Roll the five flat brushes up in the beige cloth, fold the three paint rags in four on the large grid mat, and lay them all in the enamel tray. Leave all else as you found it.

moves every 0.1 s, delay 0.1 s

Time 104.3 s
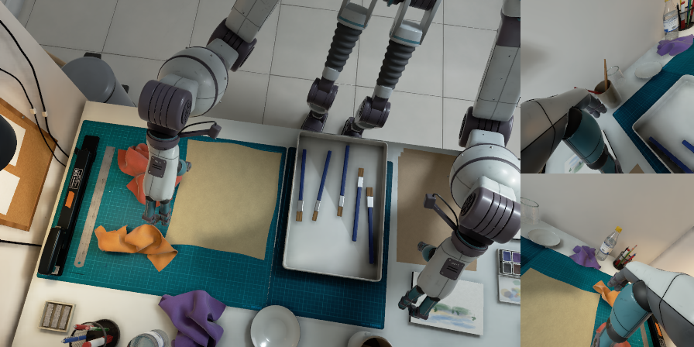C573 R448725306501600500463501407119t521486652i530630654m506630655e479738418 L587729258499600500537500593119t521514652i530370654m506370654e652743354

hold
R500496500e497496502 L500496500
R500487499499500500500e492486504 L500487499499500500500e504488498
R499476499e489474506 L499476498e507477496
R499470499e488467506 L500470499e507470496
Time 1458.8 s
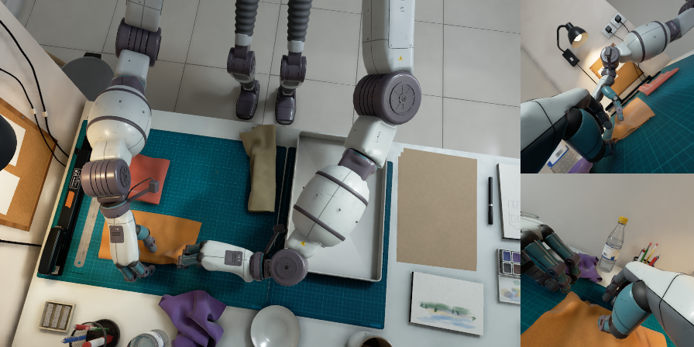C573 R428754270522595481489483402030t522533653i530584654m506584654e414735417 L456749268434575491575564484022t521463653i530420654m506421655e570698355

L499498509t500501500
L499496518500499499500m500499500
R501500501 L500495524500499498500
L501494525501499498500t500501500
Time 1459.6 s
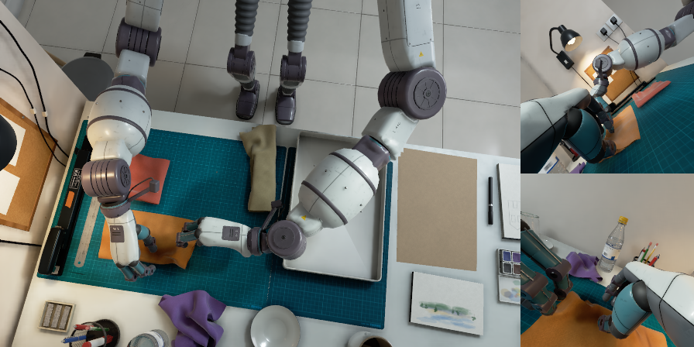C573 R428754271522595481489483402030t522533653i530584654m506584654e414735417 L456746282437577491578561486024t521464653i530420654m506420655e586700358

L492503514
L491503514
L492504513
L493504512
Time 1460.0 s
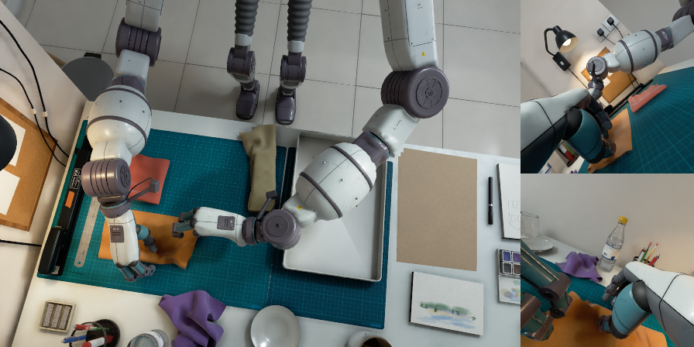C573 R428754271522595481489483402030t522533653i530584654m506584654e414735417 L453747287437577491578561486024t521464653i530420654m506420655e588701360

L496505507
L498506503
L499507501
L500506500
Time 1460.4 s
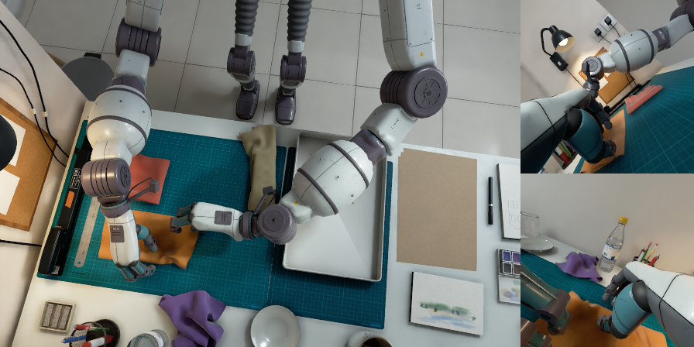C573 R428754271522596481489483402030t522533653i530584654m506584654e414735417 L451750291437577491578562486024t521464653i530420654m506420655e588703361

L500504498
L499502497
L498502496
L498502495t500502501
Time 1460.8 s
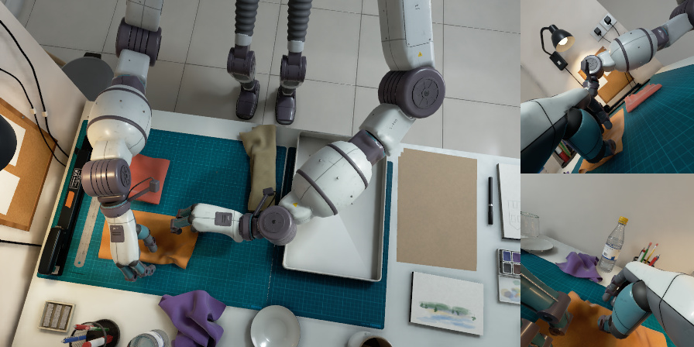C573 R428754271522596481489483402030t522533653i530584654m506584654e414735417 L451751290437577491577562486022t522463653i530420654m506420655e587703361

L499501495t499503501
L499501495t499504501
L499501494
L499501494t498505501
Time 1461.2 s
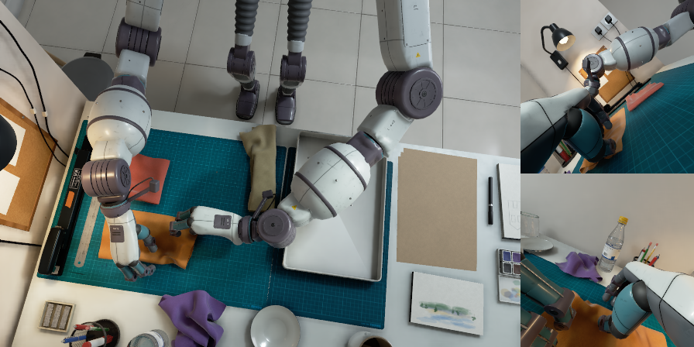C573 R428754271522596481489483402030t522533653i530584654m506584654e414735417 L450751289437577491577562486021t522462653i530420654m506420655e585703361

L499501495
L499501496t498506501
L501498497
L502495498
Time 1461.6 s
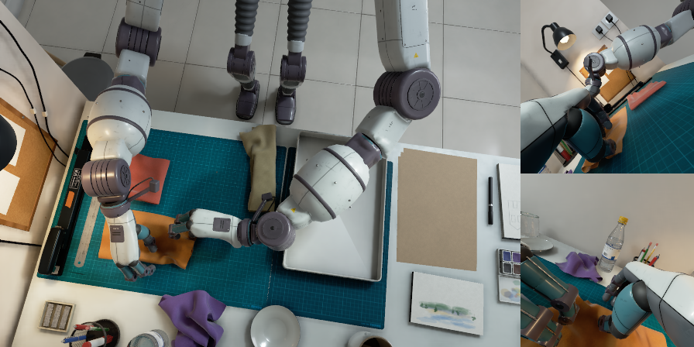C573 R428754271522596481489483402030t522533653i530584654m506584654e414735417 L450751287437577491577562486022t522463653i530420654m506420655e584703360

L503493499t498505500
L504493500t499502500i500499500
L508494498500501501500t501498499
L512497495500501502500m500499499
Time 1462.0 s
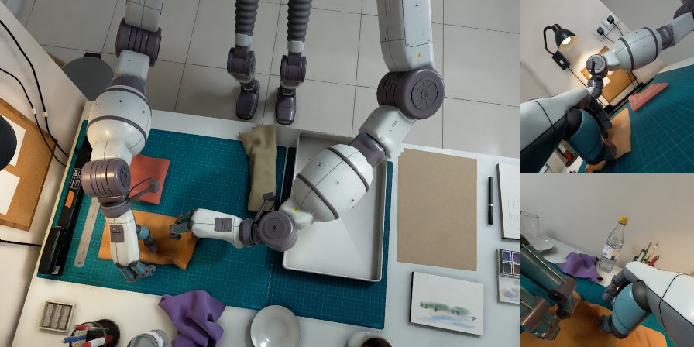C573 R428754270522595481489483402030t522533653i530584654m506584654e414735417 L451748287437577491578561486028t520468654i530420654m506420655e586702359

L515499493499501503500i500499500m500499500
L515500492499502503500
L511501489m500499500
L505503487500500500500t500501500i500499500m500499500
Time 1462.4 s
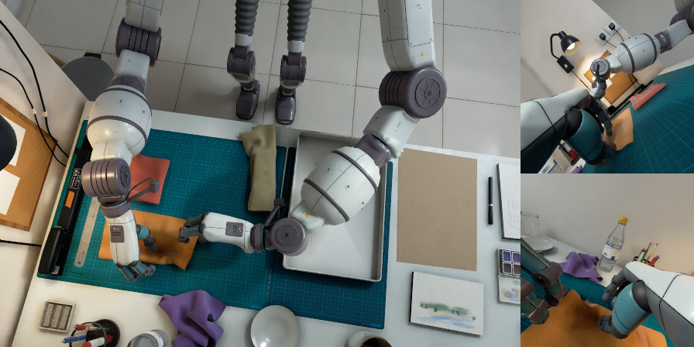C573 R428754271522596481489483402030t522533653i530584654m506584654e414735417 L457747283434575491575564483027t521466653i530419654m506419655e587703361

L502505486499499500500
L503504486
L503503491
L501501497
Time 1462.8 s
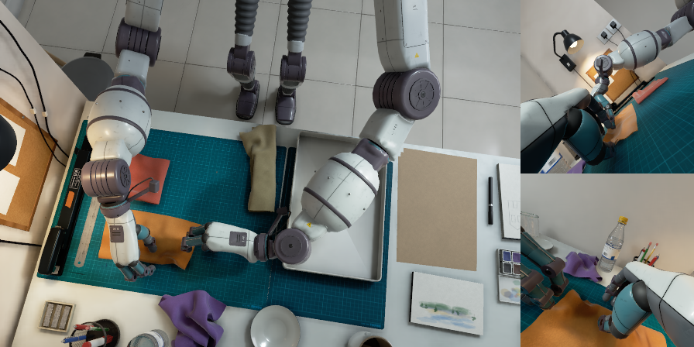C573 R428754271522596481489483402030t522533653i530584654m506584654e414735417 L459749278434574490575564483028t521467653i530418654m506418655e584702360

hold
hold
R502496500501500502500t500498500i500502500m500502500 L505499502500501500500i500499500m500499500
R503493499503500503500 L510498503500502500500t500501500
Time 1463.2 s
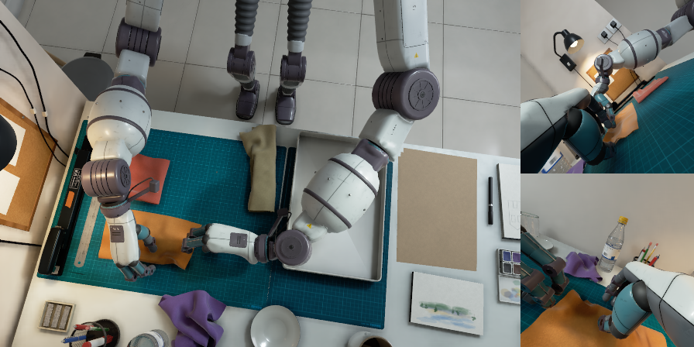C573 R428754271522596481489483402030t522533653i530584654m506584654e414735417 L459749278434574490575564483028t521467653i530418654m506418655e583702359

R505490499504500503500t500495500i500505500m500505500 L513497503499502500500i500499500m500499500
R505491500504501503500t500498500i500501500m500501500 L513497504499503500500i500499500m500498500
R505491500503501503500t500496500i500504500m500504500 L512497504500503500500t500501500i500499500m500499500
R505491500503500503500t500498500i500501500m500501500 L511497503500503500500t500501500i500498500m500499500
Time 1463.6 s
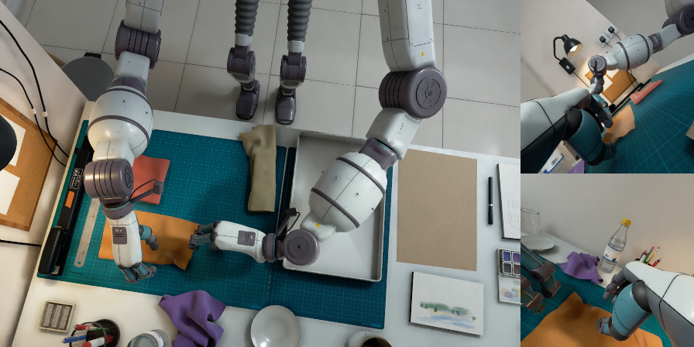C573 R430750271518597485489487401037t522529653i530587654m506587654e414733414 L464748279434574492574564480031t521467653i530417654m506416655e587702360

R509495501504500504500t500495500i500505500m500505500 L510498503i500499500
R513499502504500505500t500498500i500501500m500501500 L508499503499502500500t500501500i500499500m500499500
R515501503504500505500t500496500i500504500m500504500 L507500503499502501500
R515501503504501506500t500498500i499501500m500501500 L506499502499502501500t500502500i500499500m500499500
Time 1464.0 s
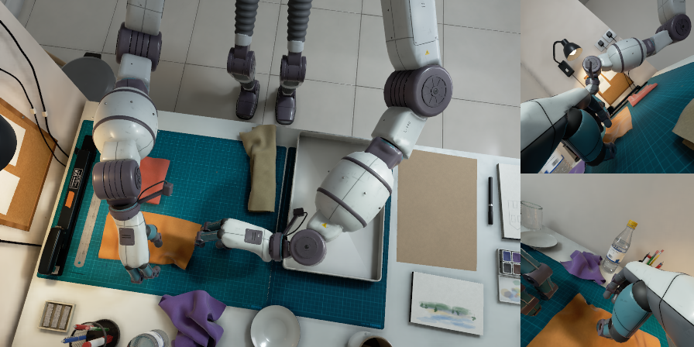C573 R434749271512599490489491401044t521526653i530591655m506591654e415732411 L468747281433574493573564477032t521468653i530415654m506415655e590701360

R514502503504501506500t500495500i499505500m500505500 L506500502
R514501503504500506500t500499500i500501500m500501500 L505499502499502500500i500499500m500499500
R514501503504500506500t500496500i500504500m500504500 L506500503
R514502503504500505500t500494500i500506500m500506500 L506499502499502500500
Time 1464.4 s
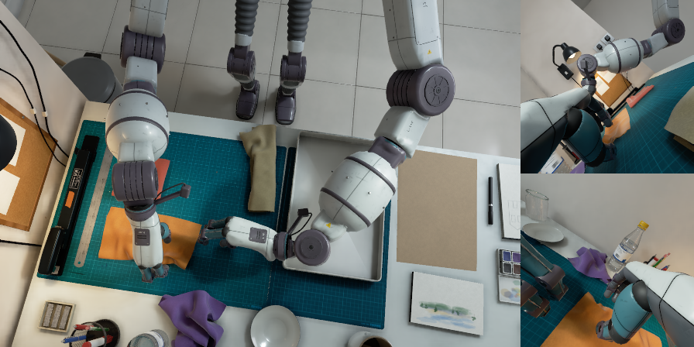C573 R439749273504600495489496401051t521522653i530594655m506594654e418731409 L470747282432573494572564474035t521470653i530414654m506414655e591701361

R510504502t500490500i500509500m500510500 L504500502
R505505501501500501500t500499500i501500500m501500500
R502507501t500499500i500501500m500501500 L500501500500501500500
R502507501t500497500i500503500m500502500
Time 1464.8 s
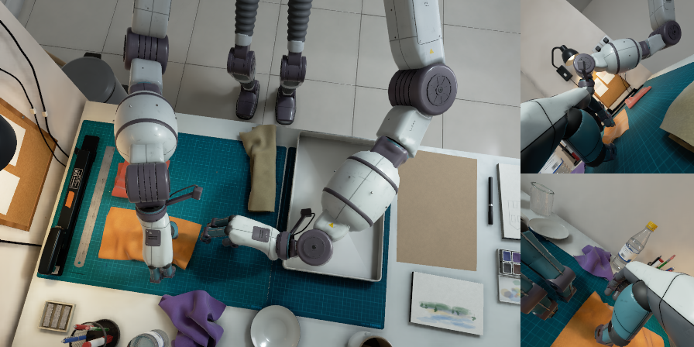C573 R443751274500600498489498401063t521516653i530599655m506600655e420731407 L471747282432573494572564473035t521470653i530414654m506414655e593701361

R502507501t500493500i500508500m500508500
R503507501t500499500i500501500m500501500 L500500500499501501500
R503507500t500498500i500501500m500501500
R502507500t500497500i500502500m500502500 L500500501500501500500
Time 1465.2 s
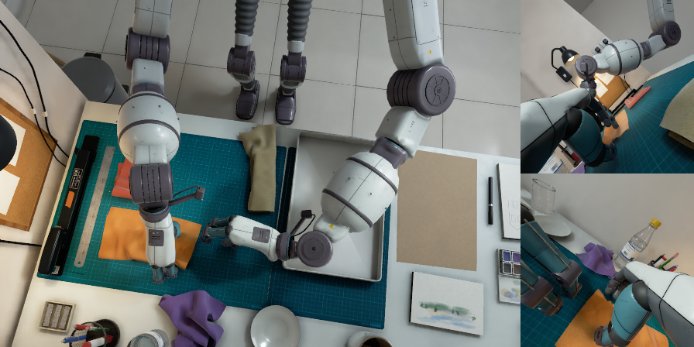C573 R443753274500600498489498401072t521512653i530605655m506605655e421732408 L472747282432573494571564472035t521470653i530414654m506414655e592701361

R501504500i500504500m500504500
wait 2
Rt501498500
Rt501500500i500498500m500498500
R500501501t501504500m500499500
R500501502t501508500i500496500m500498500
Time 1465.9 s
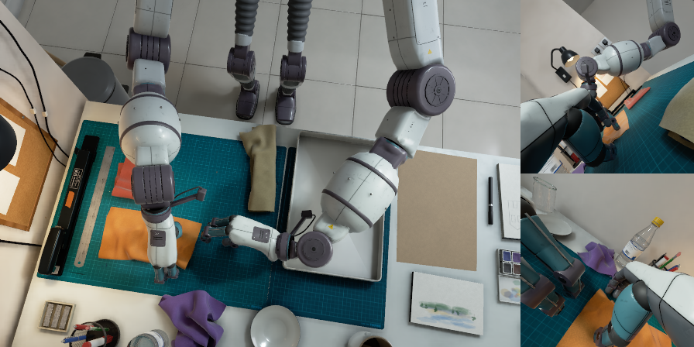C573 R444755274500600499489499401076t521510653i530607655m506607655e422732408 L472747283432573495571564471035t521470653i530414654m506414655e592701361

R501501502t500502500i500498500m500497500
R500501502t500503500i500498500m500498500
R500501501t501508500i500495500m500496500
R500501501t501502500i500497500
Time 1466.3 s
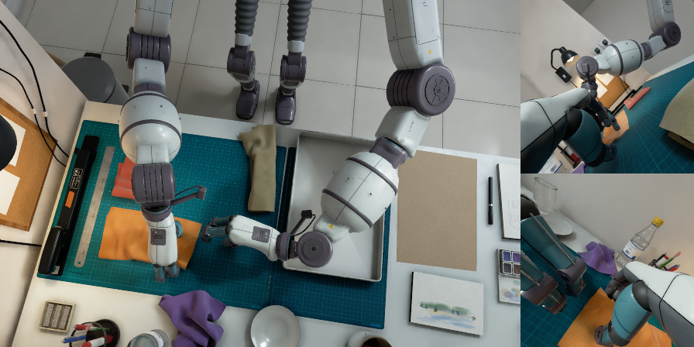C573 R444755275500600499489499401069t521514653i530604655m506604655e421733409 L472747283432573495571564471035t521470653i530414654m506414655e592701361

R500501502t501500500i500499500m500499500
R500501502t500506500i500496500m500497500
R500501502t501513499i500491499m500495499
Rt501518498i500488499m500493499
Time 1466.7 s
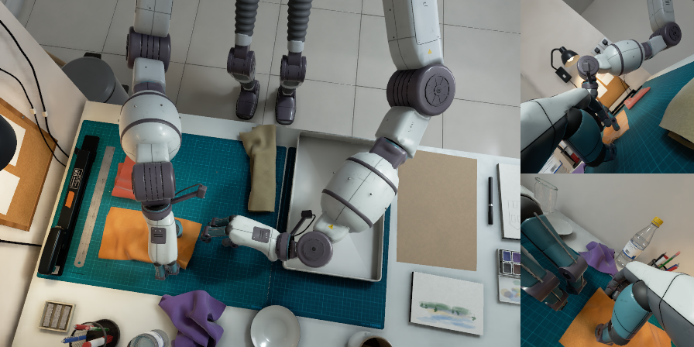C573 R444755276500600499489499401062t521518653i530600655m506602655e421733409 L472747283432573495571564471035t521470653i530414654m506414655e592701361

R500501501t501517498i500489499m500493499
R500501501t501513498i500491499m500493499
R500500502t500508499i500493499m500493500
R500500502t500503500m500494500
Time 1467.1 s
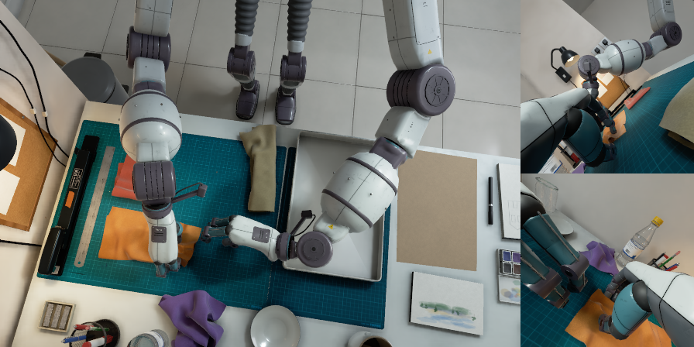C573 R444755276500600499489499401032t522536651i530586653m506593653e421734410 L472747283432573495571564471035t521470653i530414654m506414655e592701361

R500500502t499499501
R500500502t500497501i500500501m500498500
R500500502t499496501i500502501
R501500502t499492502i500504502m500500501
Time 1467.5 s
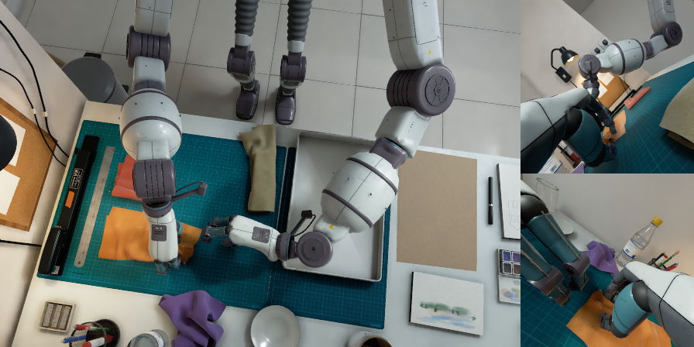C573 R444755277500600498489498401026t522538652i530582653m506587653e421734411 L472747283432573495571564471035t521470653i530414654m506414655e592701361

R501500502i500502501m500499501
R500501502t500497501m500500501
R500501502i500498500m500497500
R500501502t500505499i500496499m500499499
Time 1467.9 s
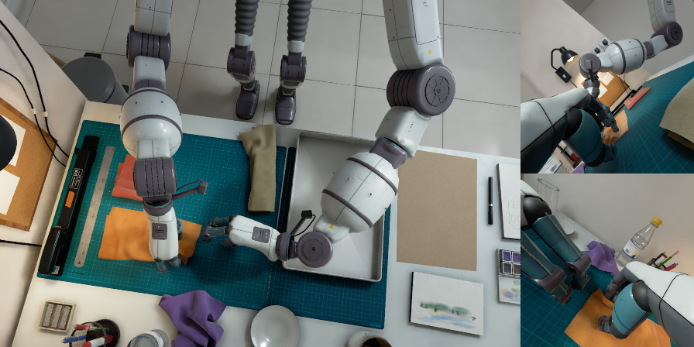C573 R445755278500600498489498401032t521533653i530586655m506587654e421734411 L472747283432573495571564471035t521470653i530414654m506414655e592701361

R500501502t501511498i500492498m500497499
R500501502t501517496i500489497m500495498
R500501502
R500500502t501510497i500494499m500496499
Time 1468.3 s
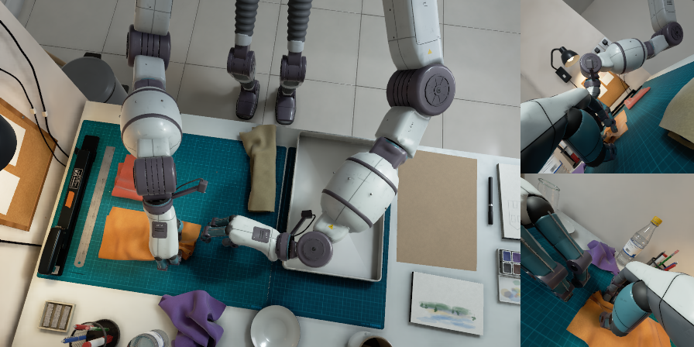C573 R445755279500600498489498401017t522543651i530578653m506584653e421735412 L472747283432573495571564471035t521470653i530414654m506414655e592701361

R501500502i500496500m500497500
R501500502m500497500
Rt500503499i500496499m500497500
R500501502t500504500i500496499m500496500
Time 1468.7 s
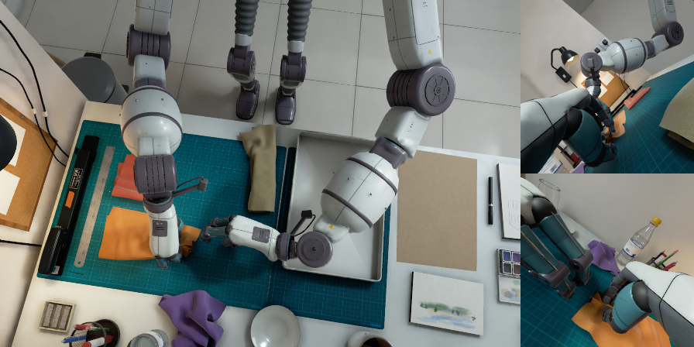C573 R445755280500600498489498401005t523551649i530573653m506580653e421735413 L471747283432573495571564471035t521470653i530414654m506414655e592701361

R500501502i500496499
R500501502t500505499i500495499
R500501502t500506498i499494498m500496499
R500502503
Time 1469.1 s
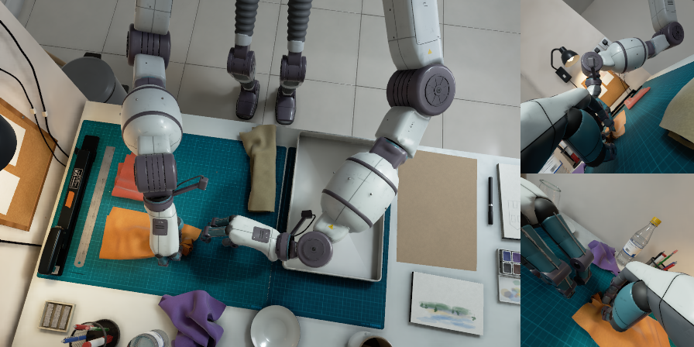C573 R445755280500600498489498401003t523552650i530572653m506578653e420735413 L472747283432573495571564471035t521470653i530414654m506414655e592701361

Ri500494498m500496499
R500501502t501506498
hold
Ri500494498
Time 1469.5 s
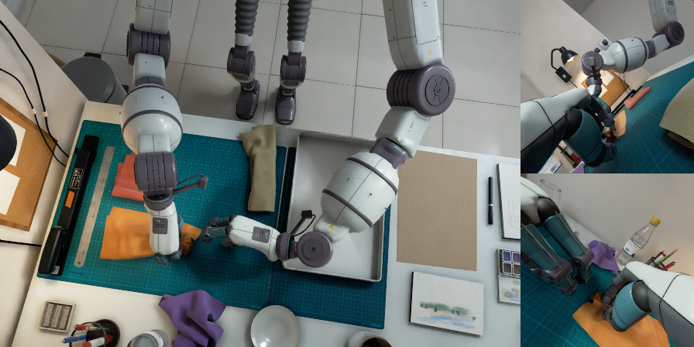C573 R445755281500600498489498401001t522552650i530572653m506576653e420736414 L472747283432573495571564471035t521470653i530414654m506414655e592701361

R501502501m500497499
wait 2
Ri499493498
hold
Rt500507498
Rm500496499
Rt501507498
hold
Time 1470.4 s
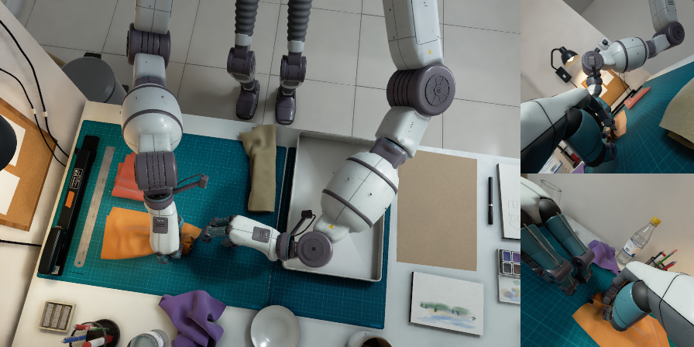C573 R445755281500600498489498401001t522552650i529572653m506576653e420736414 L472747283432573495571564471035t521470653i530414654m506414655e592701361

R500501500t501507498i500492498
R500500499
R500499498t501508497m501497499
R500498498t501509497i500492497
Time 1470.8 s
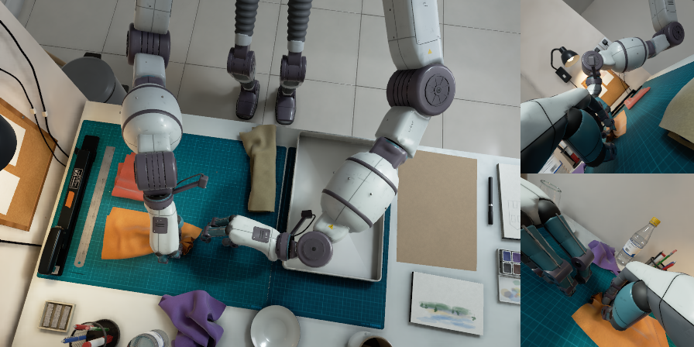C573 R445754281500600498489498401000t522552651i530571653m506573653e420736414 L472747283432573495571564471035t521470653i530414654m506414655e592701361

R500498499
R500497499
R500496498m500498500
R500496498
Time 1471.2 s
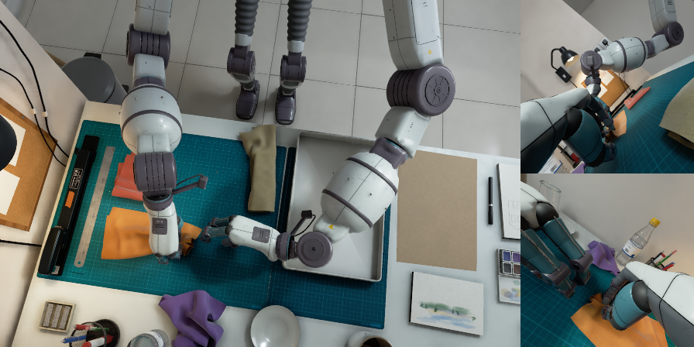C573 R445754281500600498489498401000t522552651i530571653m506573653e420735413 L472747283432573495571564471035t521470653i530414654m506414655e592701361

R500496499
R500496499i500492497m500497499
R500495498
R500496498
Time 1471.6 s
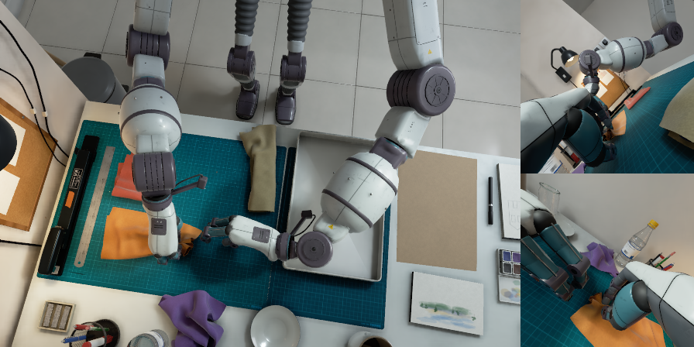C573 R445752280500600498489498401000t523552651i530571653m506572653e420735412 L472747283432573495571564471035t521470653i530414654m506414655e592701361

R500496499i499491497
R499496499
R499496499
R500496499t501510497
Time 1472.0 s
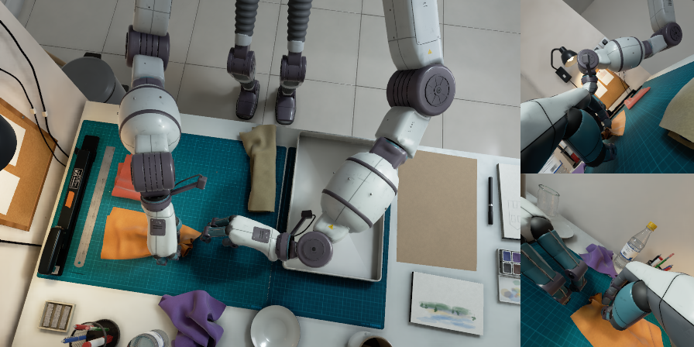C573 R445750279500600498489498401000t522552651i530571653m506572653e420734411 L472747283432573495571564471035t521470653i530414654m506414655e592701361

R500497499
R500496499
hold
Rt501510496i500490497m500497499
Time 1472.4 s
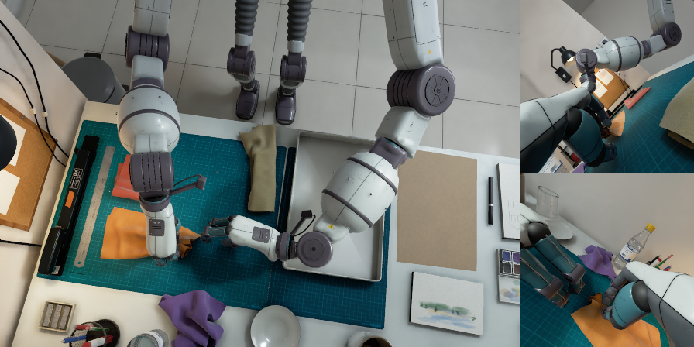C573 R445749279500600498489498401000t522552651i530571654m506572653e420733410 L472747283432573495571564471035t521470653i530414654m506414655e592701361

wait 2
Rt501511496
R500500499501499500500 L499500500499501500500t501502500i500498500m500498500
R500500498504498500500 L496500499498503500500
R499499498506497500500 L494500499497504501500t500504500i500497500m500497500
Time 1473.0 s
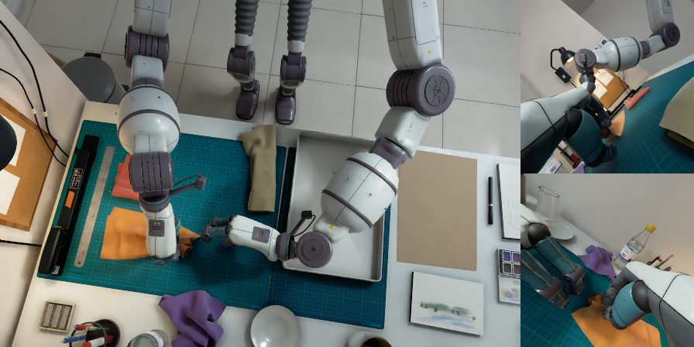C573 R445749279500600499489499401000t523552651i530570654m506571653e420733410 L471747283432573495571564470036t521470653i530414654m506414655e591701361

R499499497507497500500 L493500499497504501500i500497500m500497500
R499500498507497500500 L493501499497504500500t500503500i500497500m500497500
R500499497507497500500 L494500499497505500500t500503500i500497500m500497500
R500499498507497500500 L494500499497505501500t500503500i500497500m500497500
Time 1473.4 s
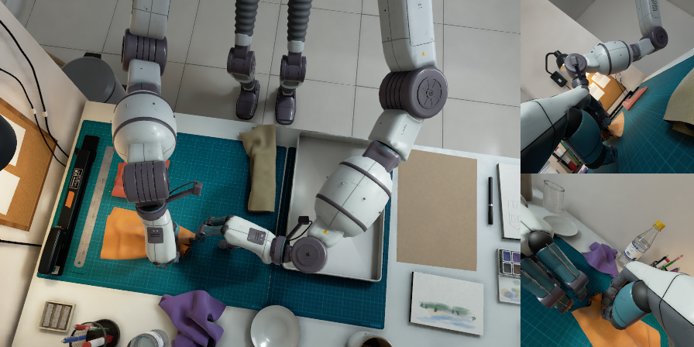C573 R444748278500600509494509401000t523552651i530570654m506571653e420730405 L468747282431572496568563463044t521474653i530410655m506410655e587700359

R499499497507497500500 L494500499497504501500t500503500i500497500m500497500
R499499497506497500500 L493499499497504500500t500503501
R500499497506497500500 L493499499497505500500t500503501i500497500m500497500
R500499498507497499500 L493499499497505500500t500503500
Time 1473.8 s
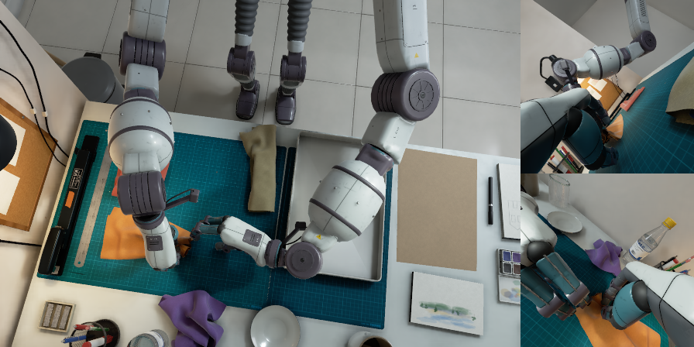C573 R444748278499598518499518402000t523552651i530570654m506571653e420725399 L466747282430571497565562455051t521478653i530406655m505406655e582700357

R500499498507496499500 L494501499497504500500t501503500i500497500m500497500
R500499498507496500500 L493501499497504500500
R500500498506497500500 L493500499497504500500t500503500i500497500m500497500
R500499497506497500500 L493499499497505500500t500502500
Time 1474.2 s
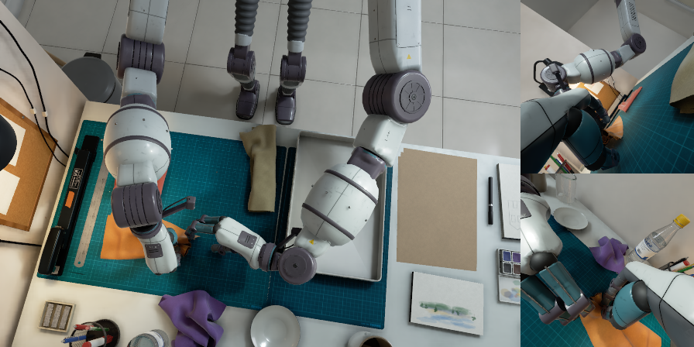C573 R444748277498596528504528404000t523552651i530570654m506571653e421721394 L463747281429571499561560449057t522481653i530403655m505403655e576698355

R500500497507497500500 L493500499497505501500t500504500i500496500m500496500
R500499498505498500500 L495500499
R499500499503499500500 L498501500499501500500
L500500500
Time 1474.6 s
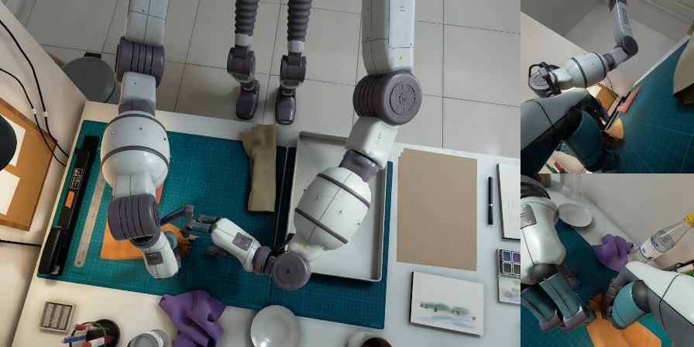C573 R444748277497593536507536407000t523552651i530570654m506571653e422717389 L461747281428570500558559444065t521485653i530399655m505399655e570697354

hold
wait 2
R500500500
hold
L498500501
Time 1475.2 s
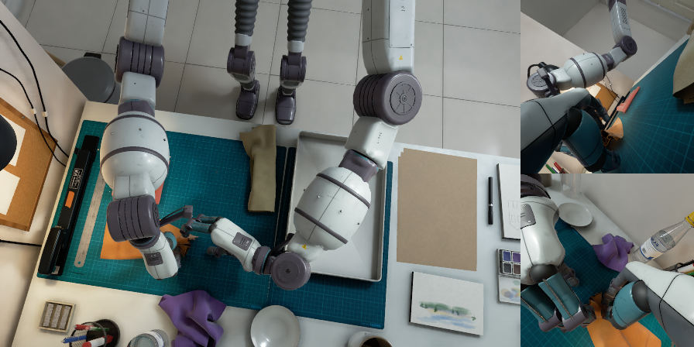C573 R444747277497593536507536407000t523552651i530570654m506571653e422716388 L461747281429570500558559443066t521485653i530399655m505399655e570696353

L493502504
L488503506
L487503507
L488502506
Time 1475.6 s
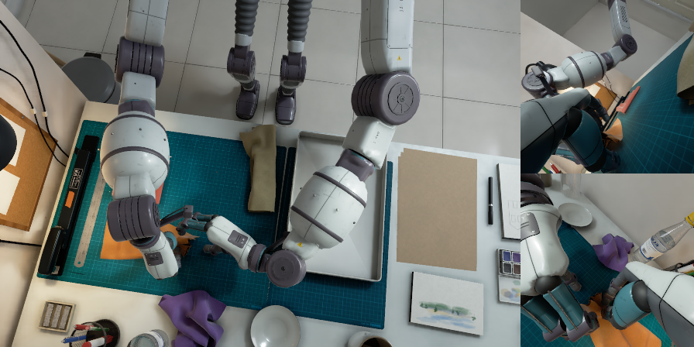C573 R444747277497593536507536407000t523552651i530570654m506571653e422716388 L457747283429570500558559443066t521485653i530399655m505399655e569697354

L489502504
L489501503
L489501502
L489501502
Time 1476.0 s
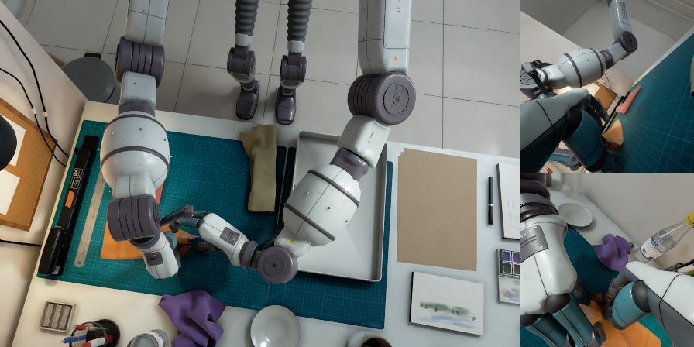C573 R444747277497593536507536407000t523552651i530570654m506571653e422716388 L453748284429570500558559443065t521485653i530399655m505399655e567698354

L489501502
L489501502
L489501502
L489501502t501501500
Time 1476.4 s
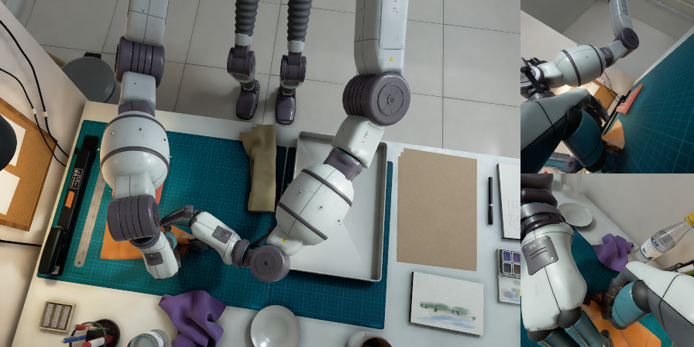C573 R444747277497593536507536407000t523552651i530570654m506571653e422716388 L449748285429570500558559443065t521485653i530399655m505399655e564698354

L489501502
L491501501t501502500
hold
hold
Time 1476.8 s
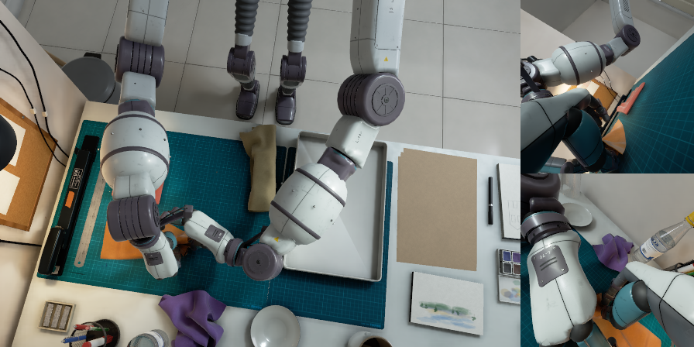C573 R444747277497593536507536407000t523552651i530570654m506571653e422716388 L445748286429570500558559443065t521484653i530399655m505399655e561698354

Lt501502500
hold
Lt502503500
R500501499499500500500
R500501498
R500501497499500500500t500508497i499492497
R501501496498500500500t500506498i500493498m500499500
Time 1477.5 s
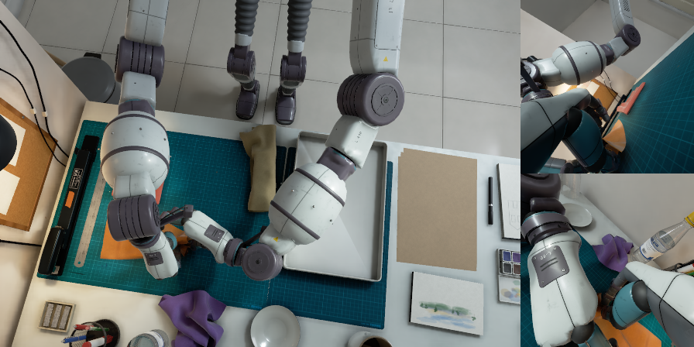C573 R444748277497594535507535407000t523552651i530570654m506571653e422716389 L445748286429570500558559443065t521485653i530399655m505399655e561698354

R501502496t500505498i500494498 L500501500
R501502497498500500500t499500500i500497499m500500501
R500501496498500500500t499492501i500503500m500503501 Lt502503500
R500501497497500499500t499490502i500505501m500504501
